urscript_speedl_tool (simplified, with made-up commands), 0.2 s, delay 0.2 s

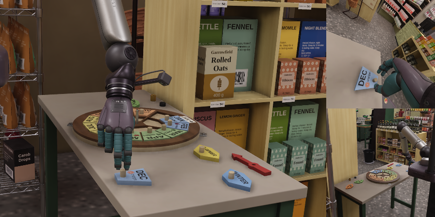R -70 387 983, 0 100 0, 2 0 -100, 31, tips 15 24 124, 24 70 125, 6 70 126, -10 40 66, -21 40 59. Base. Camera 437, 1 26 97, 100 -5 0

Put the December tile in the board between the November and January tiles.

speedl(in_tool([-0.002, -0.002, 0.067, 0.00, 0.00, 0.00]), a=5)
rq_move(197)
set_thumb([0.001, 0.025, 0.000])
set_index([-0.005, -0.020, 0.000])
set_middle([0.000, -0.025, 0.000])
set_ring([0.000, 0.000, 0.000])
set_little([0.000, 0.000, 0.000])
set_base([0.000, 0.000, 0.00])
